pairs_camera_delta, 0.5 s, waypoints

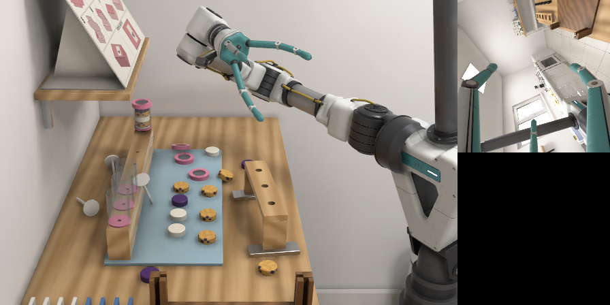R 89 -160 1378, 50 52 -69, 62 34 70, 175, tips 0 -96 200, 83 48 200, -83 48 200. Base. Camera 868, 1 -90 -43

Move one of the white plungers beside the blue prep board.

position x=+14 y=+121 z=+68 rotation rx=+41.1 ry=-4.5 rz=+4.4 thumb thumb_x=+0 thumb_y=+2 thumb_z=+0 index index_x=-2 index_y=-1 index_z=+0 middle middle_x=+2 middle_y=-1 middle_z=+0 | base forward=+0 left=+0 turn_left=+0.0
